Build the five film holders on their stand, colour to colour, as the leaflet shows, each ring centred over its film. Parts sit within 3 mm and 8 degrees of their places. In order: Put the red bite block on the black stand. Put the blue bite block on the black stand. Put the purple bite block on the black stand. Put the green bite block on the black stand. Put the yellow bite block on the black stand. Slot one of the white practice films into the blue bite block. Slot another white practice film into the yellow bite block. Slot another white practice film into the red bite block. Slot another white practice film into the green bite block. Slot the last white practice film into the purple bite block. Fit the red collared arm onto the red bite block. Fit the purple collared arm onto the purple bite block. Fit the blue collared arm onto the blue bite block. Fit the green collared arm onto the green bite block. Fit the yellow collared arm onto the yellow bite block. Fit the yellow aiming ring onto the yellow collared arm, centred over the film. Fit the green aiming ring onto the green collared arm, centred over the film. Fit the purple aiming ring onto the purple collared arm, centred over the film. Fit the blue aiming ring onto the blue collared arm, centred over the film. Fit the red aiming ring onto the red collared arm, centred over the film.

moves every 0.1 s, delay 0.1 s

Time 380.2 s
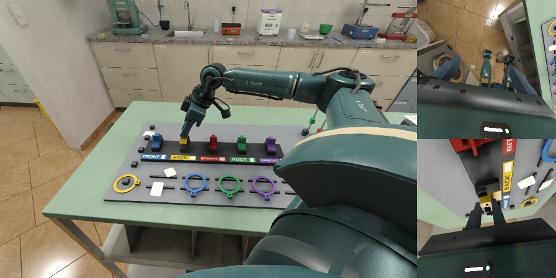C540 R478594370457590501495499400023e571542339 L403544253500600500573500568110e381508184 E457540

R501506500
R502504499
R502502500
R503502501500500498500
R503502501500500495500
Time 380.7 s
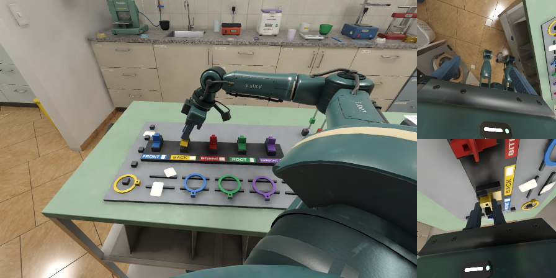C540 R479596370457590501495499400023e571542339 L403544253500600500573500568110e381508184 E457540

R502503502500500490500
R500504504499500486500
R499505504499500485500
R499506502500500488500
R500506502501500493500
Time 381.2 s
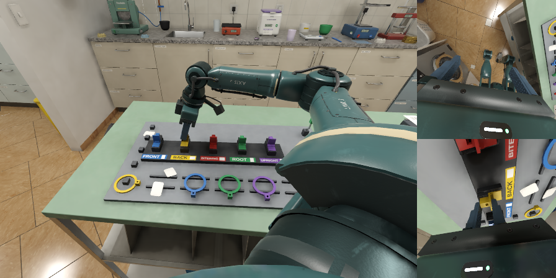C539 R478597371476597500495498400023e562542342 L403544253500600500573500568110e381508184 E457540

R500505502
R500504501
R500504500
hold
hold
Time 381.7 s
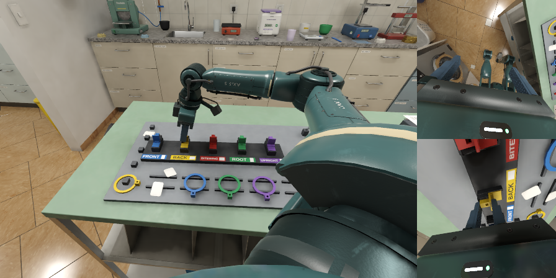C539 R478599371480598501495500400023e559542343 L403544253500600500573500568110e381508184 E457540

R500502500500500500521
hold
R500502500
hold
hold
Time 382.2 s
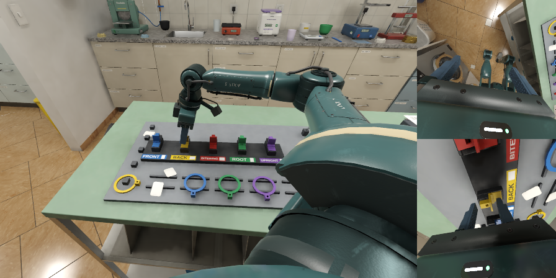C540 R478599371480598501495500400044e560542343 L403544253500600500573500568110e381508184 E457540

hold
R500495500
R500486500500499500500
R500481497501494500500
R498483493502487499500
R497489489504477499500
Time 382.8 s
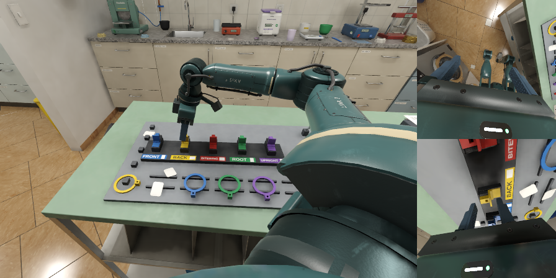C540 R478593370480598500502501400044e559541343 L403544253500600500573500568110e381508184 E457540

R496496485506468498500e498495501
R495500482507462498500
R494502480507459498500
R494505479507458498500
R495505480506457499500
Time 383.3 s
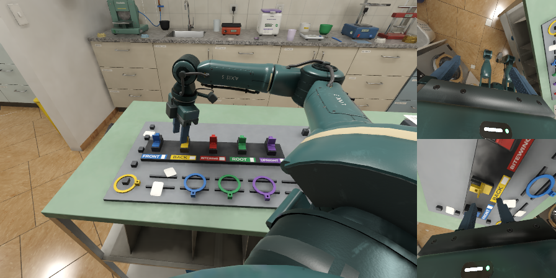C540 R475592361484599499564510424044e557540344 L403544253500600500573500568110e381508184 E457540

R495505480506457499500
R495505479506457499500
R494504479506457498500e493499502
R494504480505458499500e491499502
R495505482504461499500e491499502
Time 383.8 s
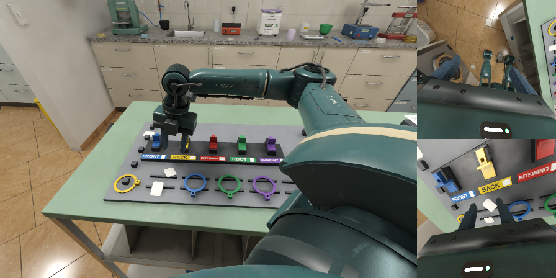C540 R473595350487599498599512489044e555541345 L403544253500600500573500568110e381508184 E457540

R496507483503466499500
R497507487503474500500
R498511490502484500500
R499510494500492500500
hold
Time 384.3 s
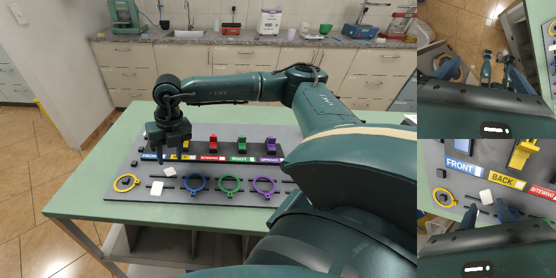C540 R470599342490599497588510546044e551541345 L403544253500600500573500568110e381507184 E457540

R500501500
R500500500500500500500
hold
R498498504503500499494
R494494512509500497500
R492496513511500496500
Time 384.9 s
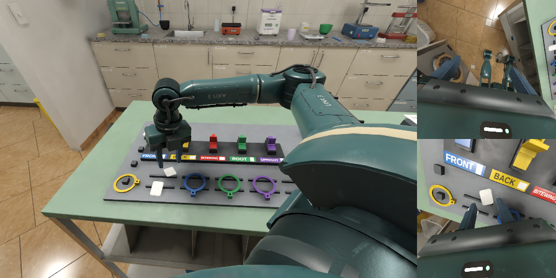C540 R470599343492600500588507548038e548541346 L403544253500600500573500568110e381507184 E457540

R494504508508499497500
R497507504504499499500
hold
hold
hold
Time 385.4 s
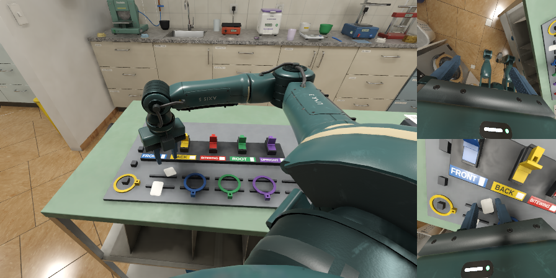C540 R467600346495599510587499549038e545541346 L403544253500600500573500568110e381507184 E457540

R500508499500500499500
R500515498
R500519497
R500519497
R500515497
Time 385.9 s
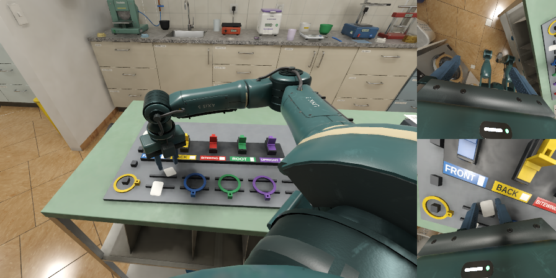C540 R467607345496599510587499549038e544544346 L403544253500600500573500568110e381507184 E457540

R500510498
R500505499
hold
hold
R500501500500500500462
hold
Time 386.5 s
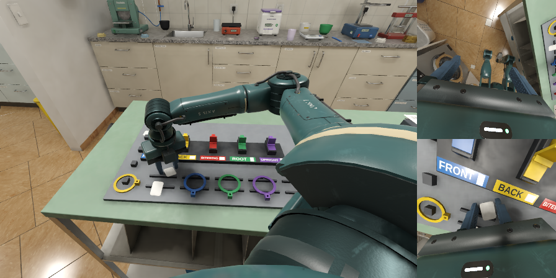C540 R467610345496599510587499549038e544545346 L403544253500600500573500568110e381507184 E457540

hold
hold
R500497500
R500490500
R497481505501504500500
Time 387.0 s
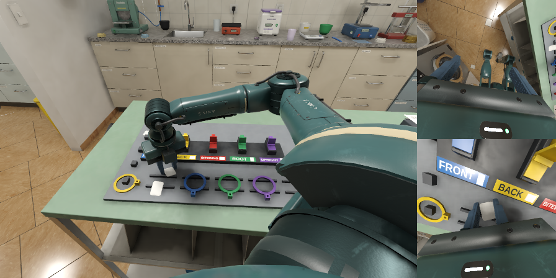C540 R467609344496599510587499549029e544545346 L403544253500600500573500568110e381507184 E457540

R492476514503511498500
R485476524504518497500
R478481533506525497500
R477487535507527497500e464492499
R480492530507524498500e468491498
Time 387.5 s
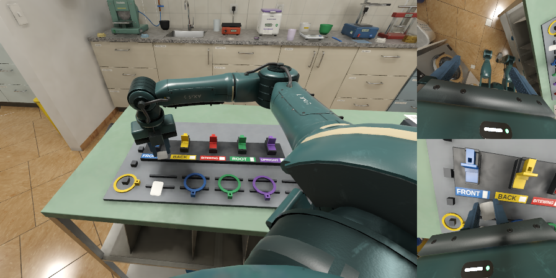C540 R461598355503599516597493524029e535541347 L403544253500600500573500568110e381507184 E457540

R486499522506517499500e478498497
R492506513504510500500e487503498
R497508506503505500500
R499505502
hold
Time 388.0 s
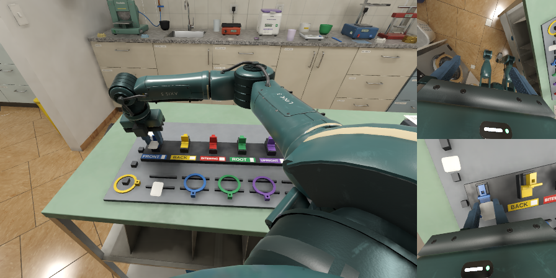C540 R455599365511597523599490495029e524540346 L403544253500600500573500568110e381508184 E457540

hold
hold
R500503500498500499500
R500506500
R500508501499500499500
R500507501
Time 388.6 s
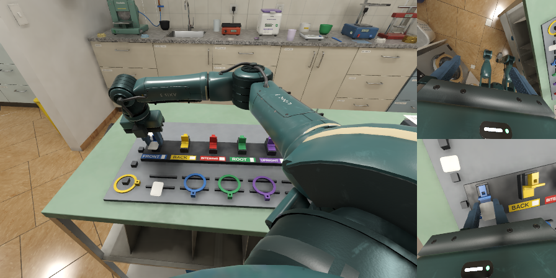C540 R455600365512597522599489495029e523541345 L403544253500600500573500568110e381508184 E457540

R500505500
R500503500
R500503500
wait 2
R500502501
R500502502
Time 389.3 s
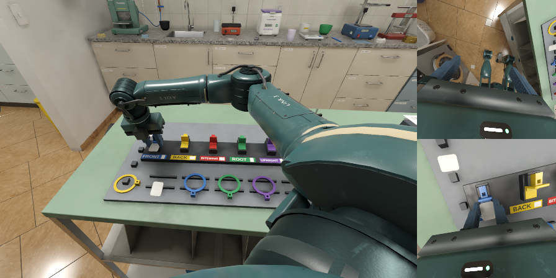C539 R454602365513597522599488495029e522542345 L403544253500600500573500568110e381508184 E457540

R500501504
R500501505
R501501506501500500500
R501501505502500500500
R501501504503500500500
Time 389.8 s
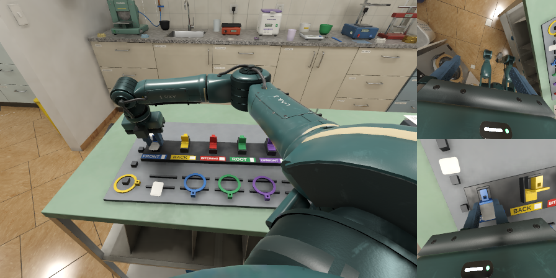C540 R455602367513597523599488495029e522541345 L403544253500600500573500568110e381508184 E457540

R500501503
R500501502502500500500
R500501502501500500500
hold
hold
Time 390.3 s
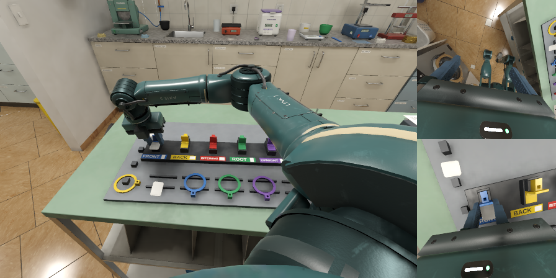C539 R455602368513596525599488495029e522541345 L403544253500600500573500568110e381508184 E457540

R500501502500500500525
hold
hold
hold
hold
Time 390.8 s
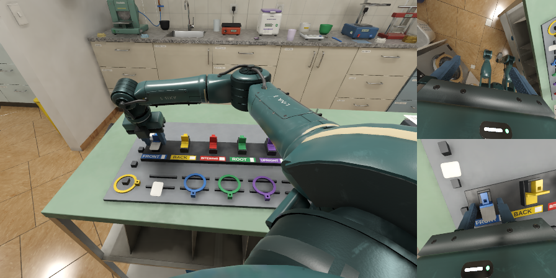C540 R455602368513596525599488495050e522541345 L403544253500600500573500568110e381508184 E457540

hold
R500495500
R500487500
R500478501
R499471503
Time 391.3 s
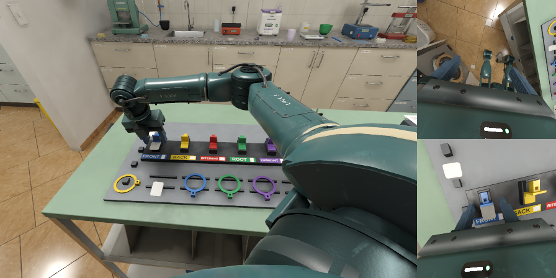C540 R455600368513596525599488495054e522540345 L403544253500600500573500568110e381508184 E457540

R495474510500500501500
R489484520500500503500
R483498530499501504500
R478510539499501504500
R477517541499501504500
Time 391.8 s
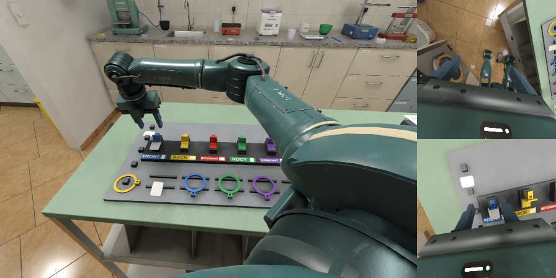C540 R449590379509597524600493494054e514537344 L403544253500600500573500568110e381508184 E457540

R479518537499501505500
R485518527500501504500
R492517515
R496512507
R498506502
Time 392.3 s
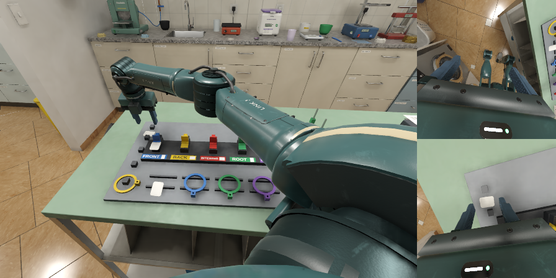C540 R441599394504597522600498493054e500542337 L403544253500600500573500568110e381508184 E457540

hold
R500500500
hold
R500504499500501501500
R500511497500504501500
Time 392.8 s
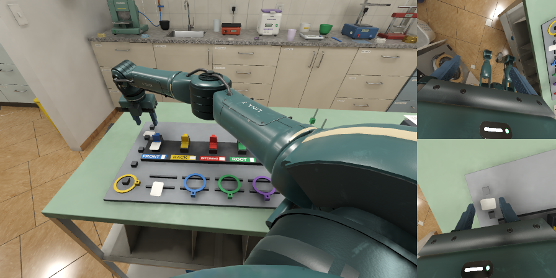C540 R441600394504597523600498493054e500542337 L403544253500600500573500568110e381508184 E457540

R501517497500505500500
R501520498
R500518499
R500513500
R500508500
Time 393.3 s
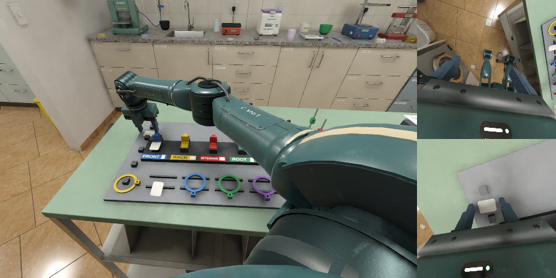C540 R441609393504597523599499488054e500547337 L403544253500600500573500568110e381508184 E457540

hold
hold
R500504500500500500460
R500504500500500500460
R500504500500500500460
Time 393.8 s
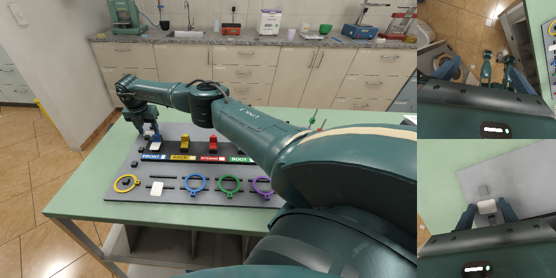C539 R441610393504597523599499488046e499547337 L403544253500600500573500568110e381508184 E457540

R500504501500500500460
R500502501
R500495501
R500484501
R500469500
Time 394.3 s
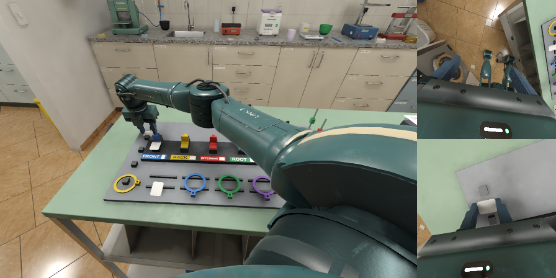C540 R441608393504597523599498488040e500545337 L403544253500600500573500568110e381508183 E457540

R501460499
R503455498
R507455495
R517459486499499500500
R528465477498498500500
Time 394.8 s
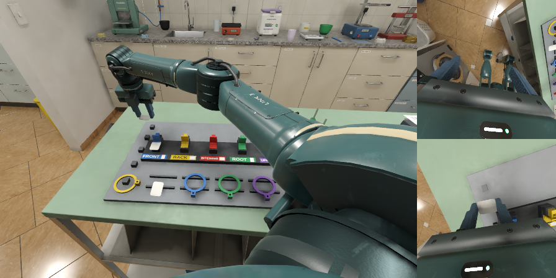C540 R443585391504597524599499488040e509534342 L403544253500600500573500568110e381508184 E457540

R538474471498498500500
R543482467498498500500
R545489464498498500500
R545493464497498499500
R542500466497497499500
